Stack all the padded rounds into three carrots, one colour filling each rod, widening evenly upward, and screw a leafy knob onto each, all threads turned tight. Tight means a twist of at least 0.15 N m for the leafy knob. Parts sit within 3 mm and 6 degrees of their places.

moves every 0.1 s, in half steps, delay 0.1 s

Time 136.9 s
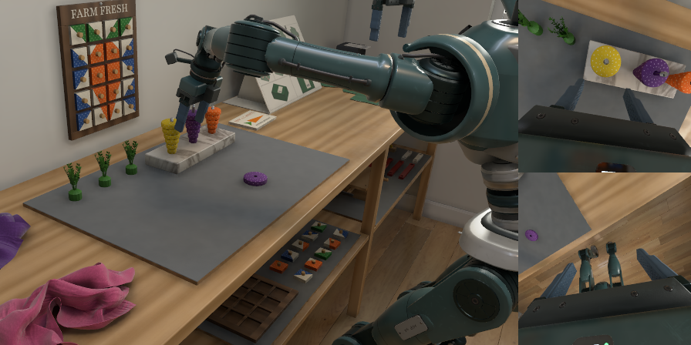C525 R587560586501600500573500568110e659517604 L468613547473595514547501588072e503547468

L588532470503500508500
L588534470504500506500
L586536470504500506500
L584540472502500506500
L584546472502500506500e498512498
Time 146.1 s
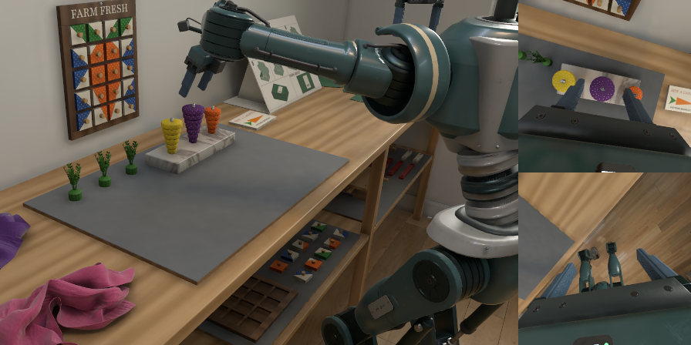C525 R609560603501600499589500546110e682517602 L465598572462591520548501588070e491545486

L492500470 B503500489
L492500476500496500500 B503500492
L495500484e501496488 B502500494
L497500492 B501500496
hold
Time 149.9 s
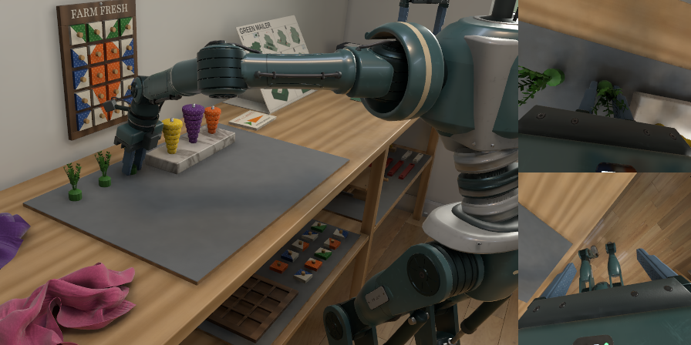C525 R612560605501600499591500542110e686517601 L433639534476596512549501587027e490559473

L500470500500496500500
L502440502500490500500
L509412509500468500500
L516394521500444500500
L525396536500432498500e496468532
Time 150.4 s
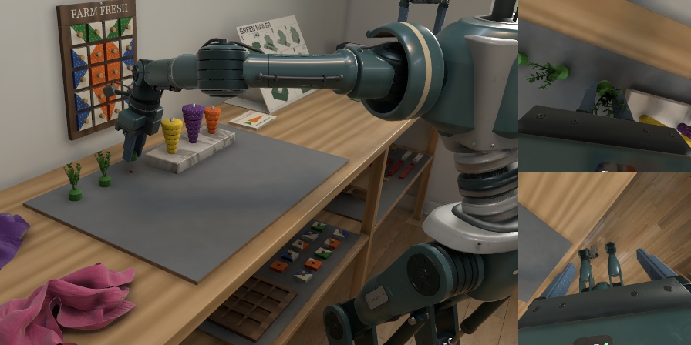C525 R612560605501600499591500542110e686517601 L434627535475596510539501592027e491557471

L536406554498430498500e492462557
L547422569498430500500
L556442578498432500500
L560458586500432500500
L564472590500430498500
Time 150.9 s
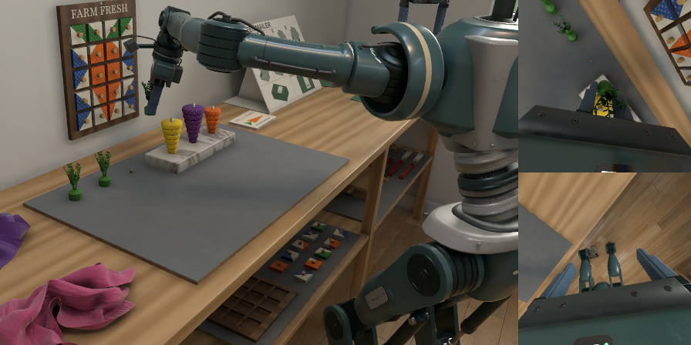C525 R612560605501600499591500542110e685517601 L444604550474596493476501597027e489549486

L567484594502430498500
L567496596502432500500
L567504596500432500500
L567512596500430500500
L567522596500430500500
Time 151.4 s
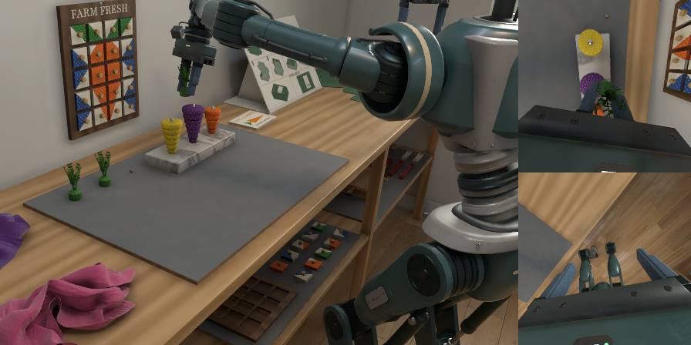C525 R612560605501600500591500542110e685517601 L462600576484596478423501563027e495545516

L565530592500432500500
L549532569502450500500
L531528544502470502500
L513518519502486502500
L502506506500496500500
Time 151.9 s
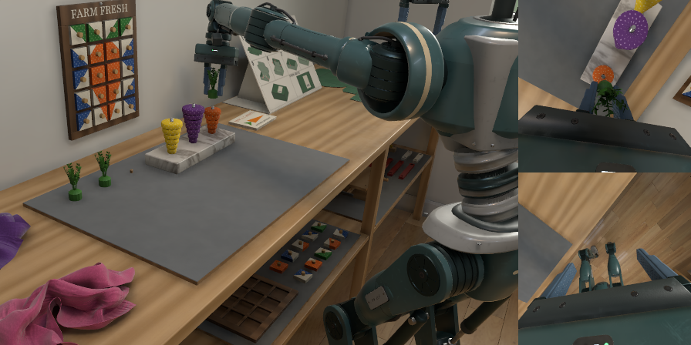C525 R612560605501600500591500542110e685517601 L477607596496596473402501517027e510552542

L498500500
L500500500500500500500
hold
hold
L494504478
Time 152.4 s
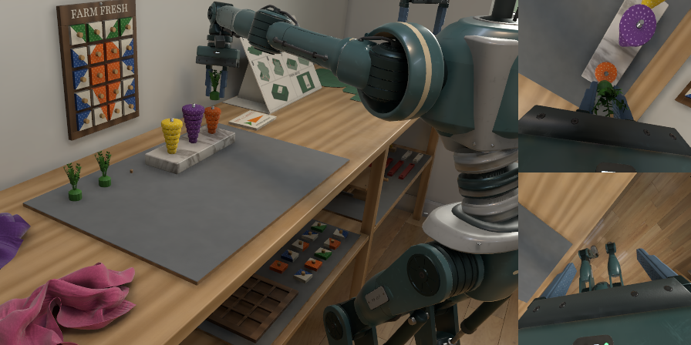C525 R612560605501600499591500542110e686517601 L477608597496596473401500515027e511553544

L493508458
L494512466
L499514488
L502518500
L500518500500508500500
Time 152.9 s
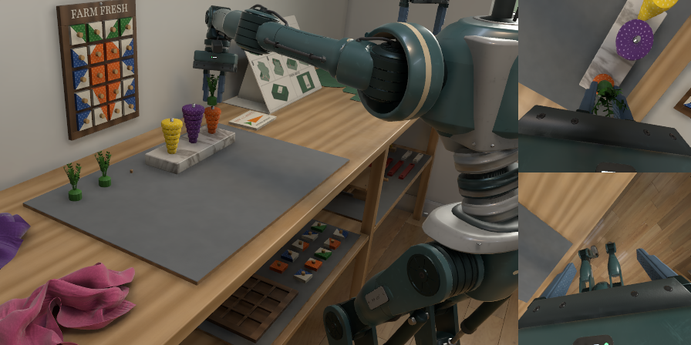C525 R612560605501600499591500542110e686517601 L476611591496596473401500515027e504552535

L500512500500548500500e491492487
L500504500500592500500e480480469
L498502498500614498500
L498502498500618498500
L498502498500620500500
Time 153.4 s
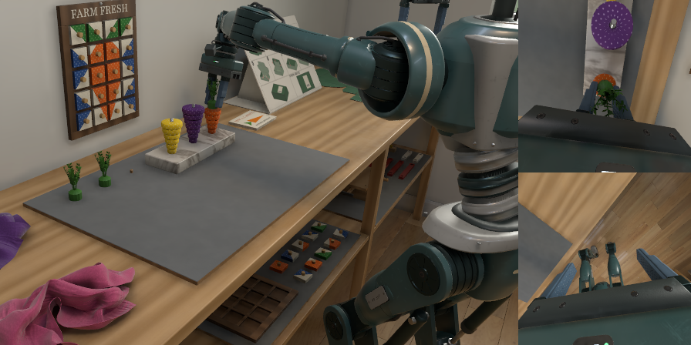C525 R612560605500600499591500542110e686517601 L477613591482596479425500566027e501549530

L496502498500620500500
L496502498500618500500e474496440
L496502500500618500500
L496502500500618500500
L496502500500618500500
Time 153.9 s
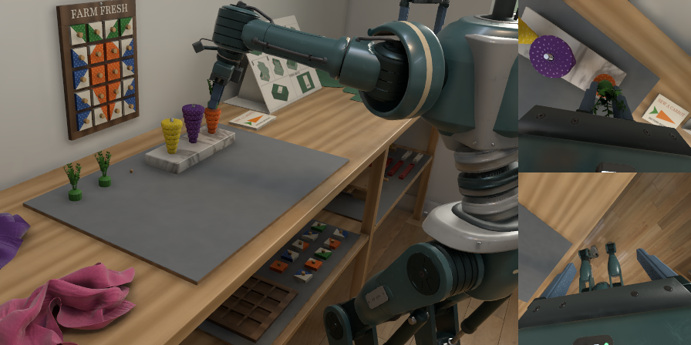C525 R612560605500600499591500542110e686517601 L477613591474596506525500597027e493548513

L496502500500616502500
L496502502500610502500e494506468
L496502502500608502500
L498502502500608502500
L498502502500608502500
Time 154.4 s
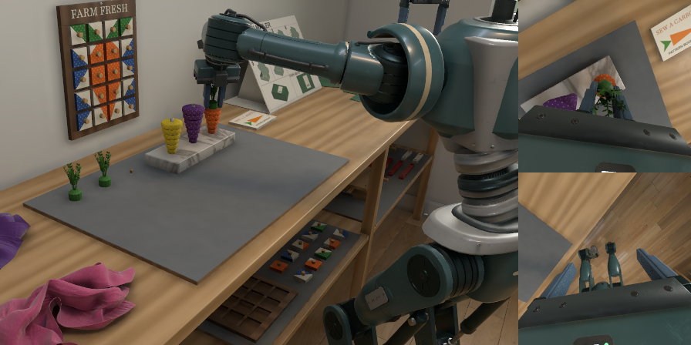C525 R612560605501600500591500542110e685517601 L476613591493596526597500526027e490551503

L498502502500608502500
L498502502500610502500
L498502502502610502500
L500502502502614502500
L500502502502616502500
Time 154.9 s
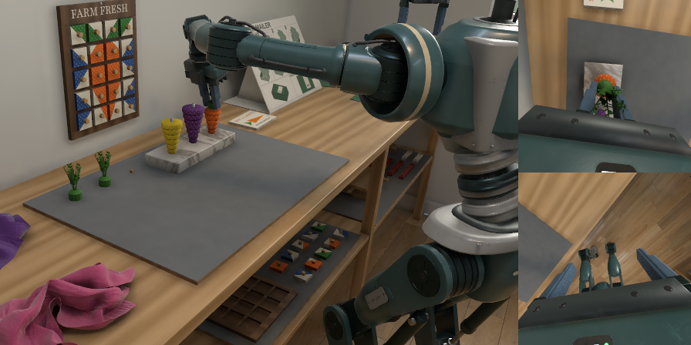C525 R612560605501600500591500542110e685517601 L476613591518596519573500432027e491555510

L500502502502618502500e532500580
L500502502502618502500
L500502502502620502500
L502502502502620502500
L502502500502602500500
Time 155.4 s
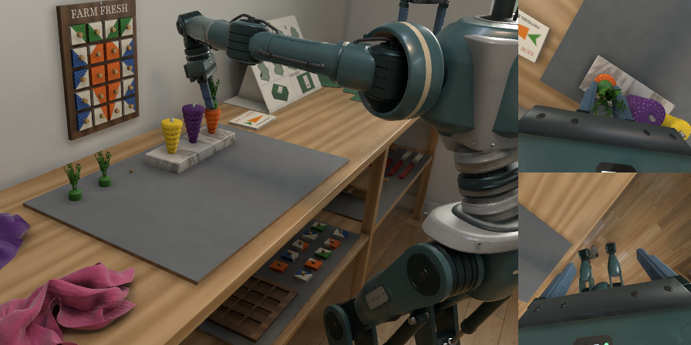C525 R612560605501600499591500542110e686517601 L476613591526596492473500404027e501556531

L500502500502556500500
L500502500502518500500
hold
hold
L500502500502498500512
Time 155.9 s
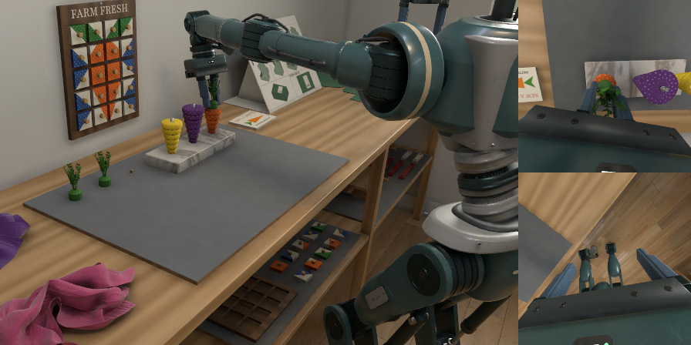C525 R612560605501600499591500542110e686517601 L476613591520596481432500426027e507557539

hold
hold
hold
L500500500500482500500
L500500500500438500500
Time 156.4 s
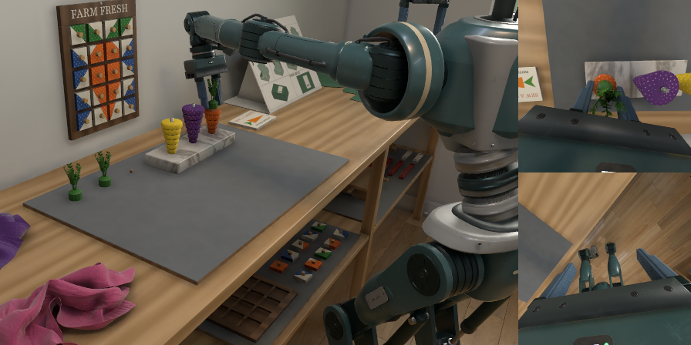C525 R612560605501600499591500542110e686517601 L476613591520596482433500426039e506557538

L500500500500398500500
L498498500500382500500
L500498500500382500500
L500498500502382498500
L500498500502382498500e468486420
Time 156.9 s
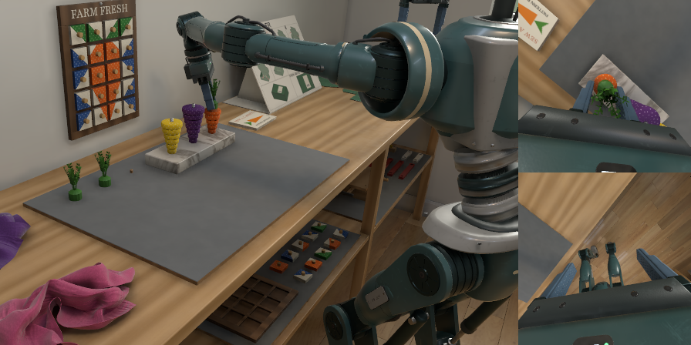C525 R612560605501600499591500542110e686517601 L476613591526597503511500401039e496557523

L500498498500382498500
L502500500500386498500
L502500500500388498500
L500500500500390498500
L500500500500392500500
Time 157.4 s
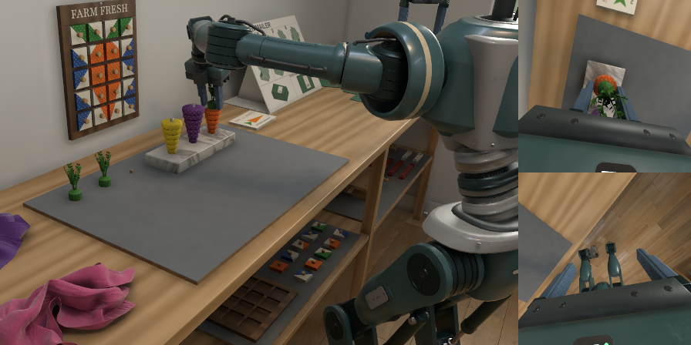C525 R612560605501600499591500542110e686517601 L476613591509596525593501462039e490553505

L500500500500392500500
L500498500500392498500e505478510
L500500500500392498500
L500498502500388498500
L500500500500384498500
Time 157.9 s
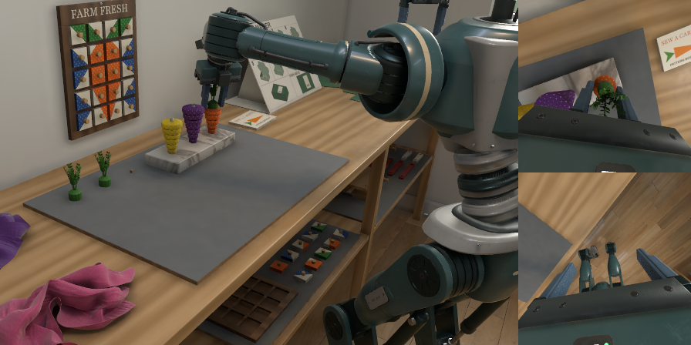C525 R612560605501600499591500542110e685517601 L476613591484596522582501557039e491549505

L500500500500382500500
L500500500498380500500
L500500500500380500500e525494564
L500500500500380500500
L500498500500382498500
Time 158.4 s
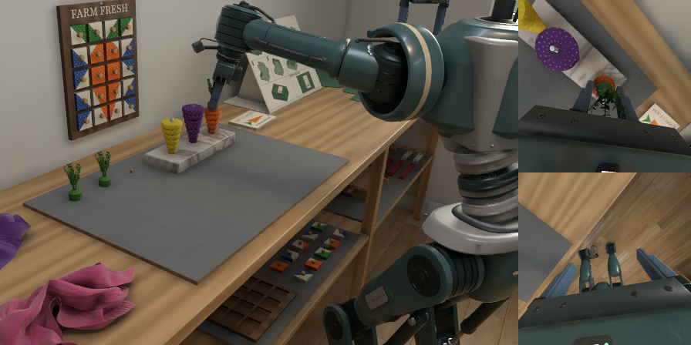C525 R612560605501600500591500542110e685517601 L476613591473596496486501599039e496547520

L502500500500382498500
L502500500500380500500
L500500500500382500461
L500500500500414500500
L500500500500460500500
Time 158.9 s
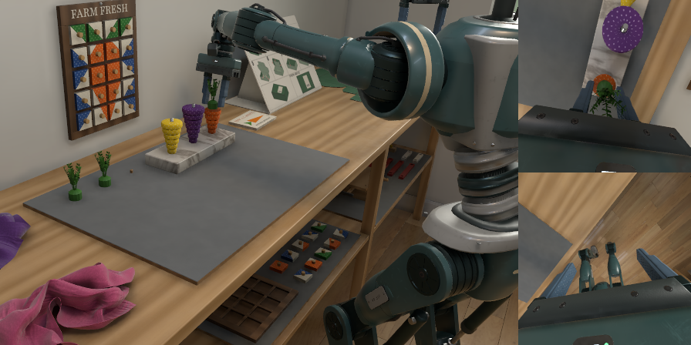C525 R612560605501600499591500542110e686517601 L476612591492596474405501532035e503551534

hold
hold
L498500498500532500500
L498500498500580500500
L498500498500610500500
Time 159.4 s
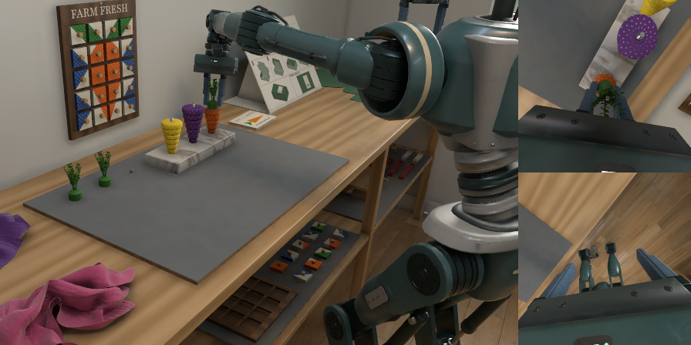C525 R612560605501600499591500542110e686517601 L476613591494596474403501523027e504552535

L498500498500618502500e472474450
L498500498500618502500
L498500500500618502500
L498500500502618500500
L498500500502620500500
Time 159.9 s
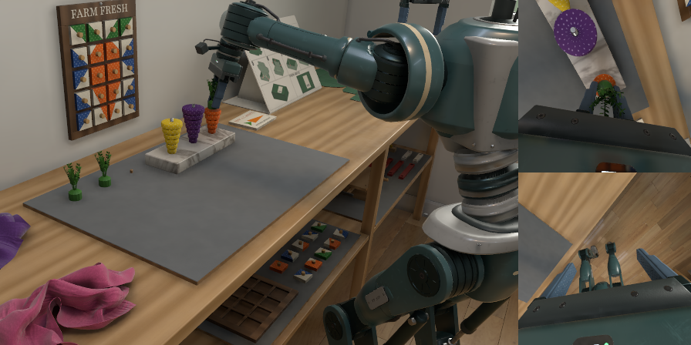C525 R612560605501600499591500542110e685517601 L476613591474596491472501596027e497547522

L498500500502618500500
L498500500502620500500
L498500500502616500500e485510451
L498500500502610500500
L498500502502610500500
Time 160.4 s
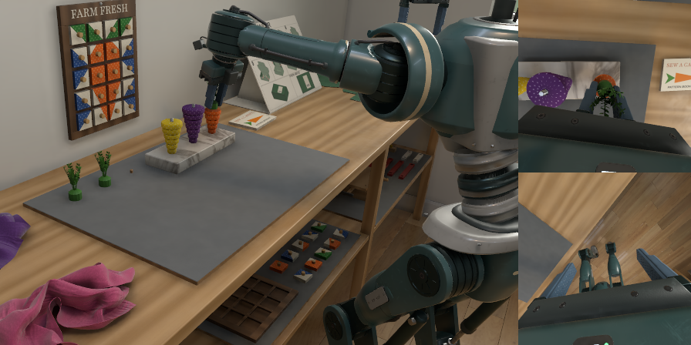C525 R612560605501600499591500542110e685517601 L476613591481596518573501568027e491549507

L498498502502608500500
L498498502502606500500
L498498502502608500500
L498498502502608500500e506506526
L498498502502612500500
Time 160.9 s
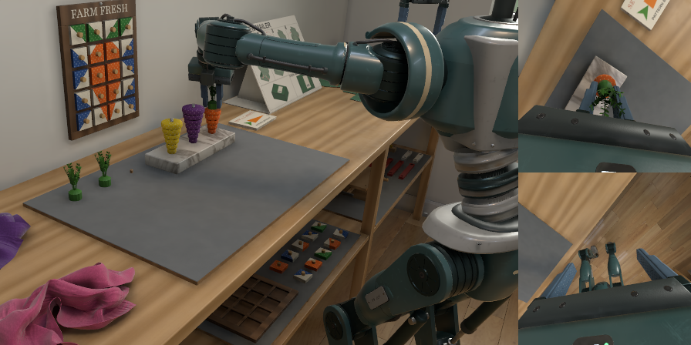C525 R612560605501600499591500542110e686517601 L476613591506597526597501475027e490553504

L498498502500614500500
L500500502500614500500
L500500502500616500500
L500500502500618500500
L500500502500618502500
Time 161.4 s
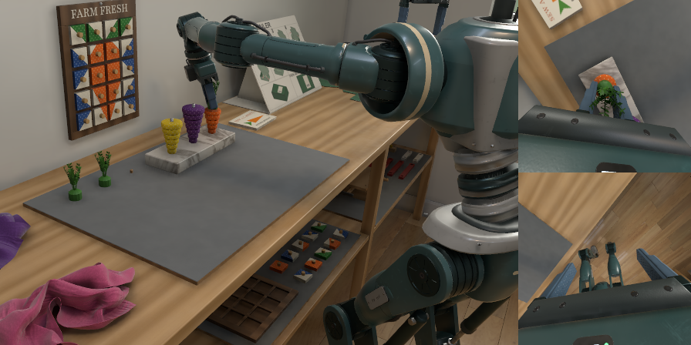C525 R612560605501600500591500542110e685517601 L476613591526596507525500403027e495556520

L500500500500618502500
L500500500500614502500
L500500500500574500500
L500498500500530500500
hold
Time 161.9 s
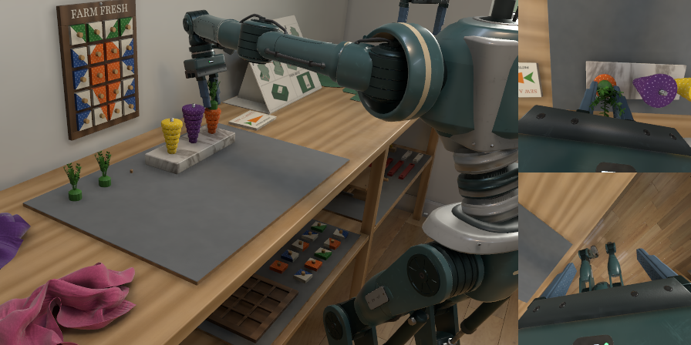C525 R612560605501600499591500542110e685517601 L476613591521596482435500424026e506557538

hold
hold
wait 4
L500496500502500500512
hold
hold
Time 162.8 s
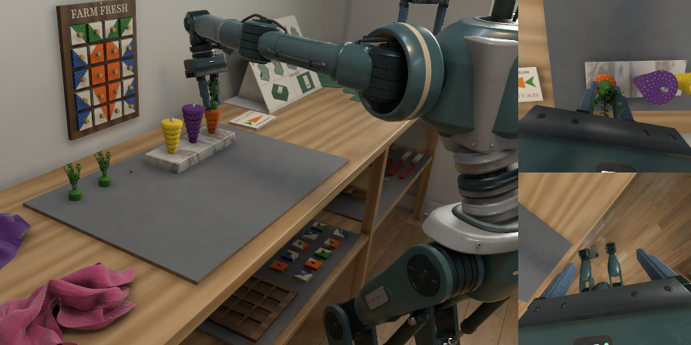C525 R612560605501600499591500542110e685517601 L476613591521596482433501426031e506557538

L500500500
L500502500500478500500
L500502500500432500500
L500502500500396500500e460494441
L498500498500382500500
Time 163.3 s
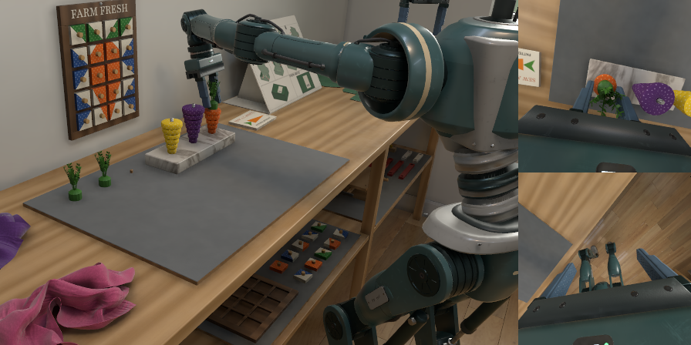C525 R612560605501600499591500542110e685517601 L476613591525596490460501408039e503557534

L500498500500380498500
L500500500500380498500
L500500500500380498500
L500498500500384500500e479486427
L500498500500388498500
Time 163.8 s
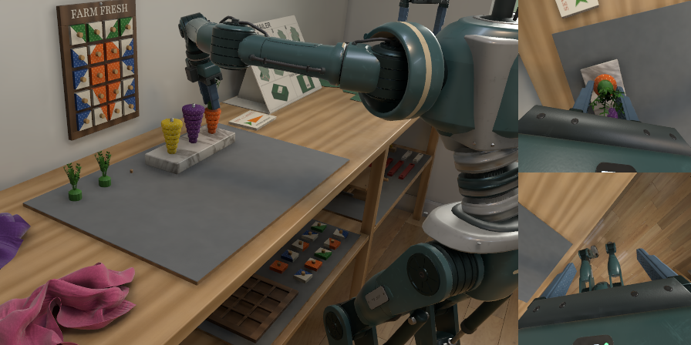C525 R612560605501600499591500542110e686517601 L476613591520596518564501423039e493555513

L500500500500390498500
L500500500500390498500
L502500500500392498500
L502500500500392500500e502478496
L500500500500390500500
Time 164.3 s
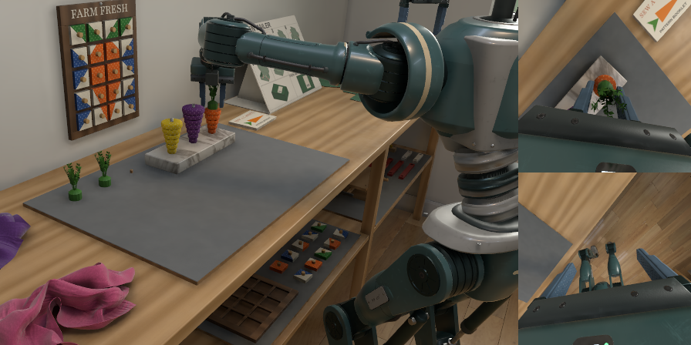C525 R612560605501600499591500542110e686517601 L476613591496596527599501513039e490552503

L500500500500390498500
L500502500500388498500
L500500500500384500500
L500500500500382500500
L500500500500380498500e522490563
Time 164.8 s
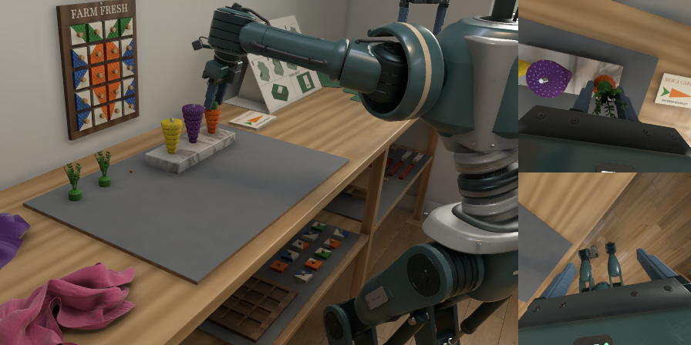C525 R612560605501600500591500542110e685517601 L476612591474596510539501592039e492548510

L500500500500380498500
L500500500500380500500
L500502500500382500500
L500500500500382500500
L500500500500382500500
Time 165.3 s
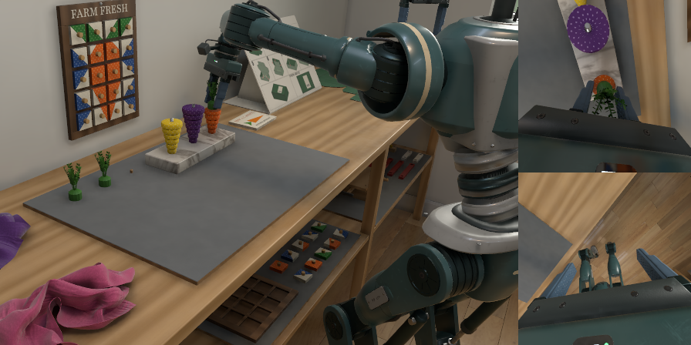C525 R612560605501600500591500542110e685517601 L476612591480596482435500576039e499548526

L500500500500384500461
L500500500500418500500
L500500500500464500500
hold
L498500500500502500500
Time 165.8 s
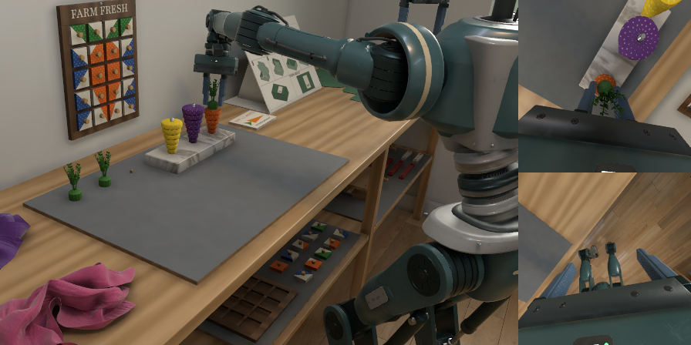C525 R612560605501600500591500542110e686517601 L476612591496596473401500515030e505552536

L498500500500536500500
L498500500500582500500
L498500500500612500500e475474456
L498500500500618500500
L498500500500618500500
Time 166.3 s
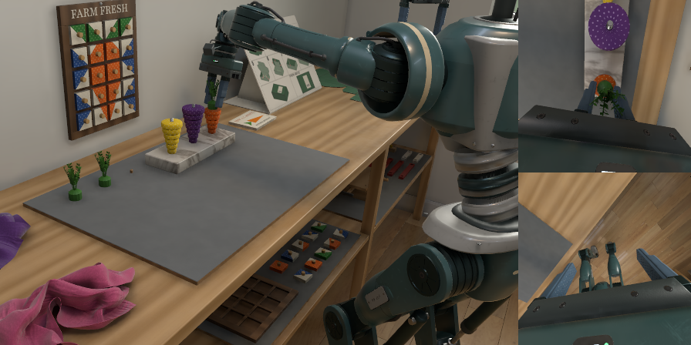C525 R612560605501600499591500542110e686517601 L476612591482596480428501569030e501549530

L498500500500618500500
L498500500502620500500
L498500500502620500500
L500500500500618500500
L500500500500618500500e482506445
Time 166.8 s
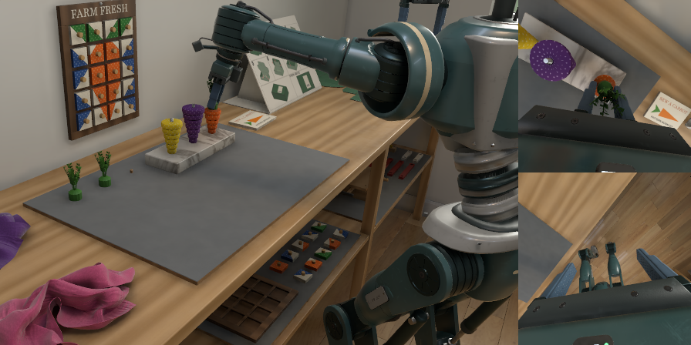C525 R612560605501600499591500542110e686517601 L476613591473596507529501596030e494548515

L500500500500616500500
L500500500500612500500
L500500500500608500500
L500500500500608500500
L500500500500608500500
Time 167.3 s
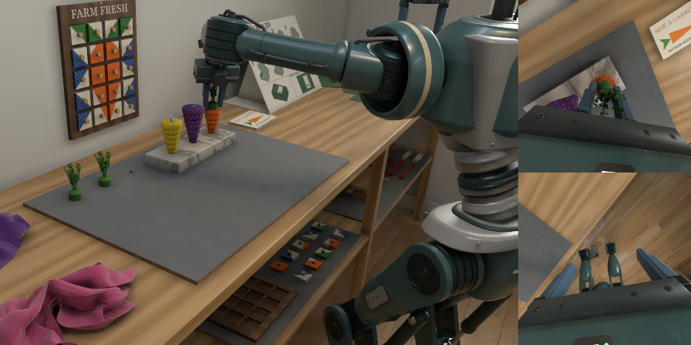C525 R612560605501600499591500542110e686517601 L476613591493596526597501522030e490551503

L500500500500608500500e503510514
L500500500500610500500
L498500500500610500500
L498500500502612500500
L498500500502616500500
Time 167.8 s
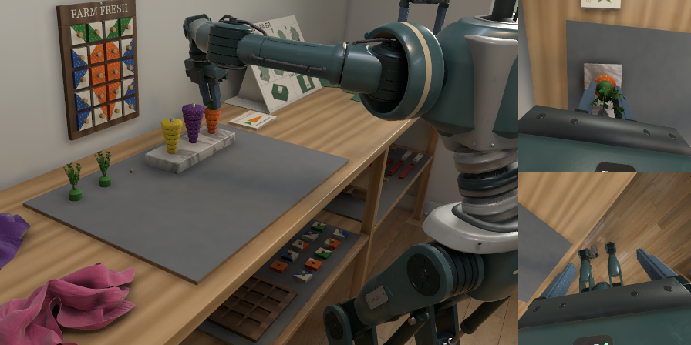C525 R612560605501600499591500542110e686517601 L476613591519596519570500429030e491554509

L498500498500618502500
L498500500500618502500
L498500500502620502500
L498500500502620500500
L498500500502612500500
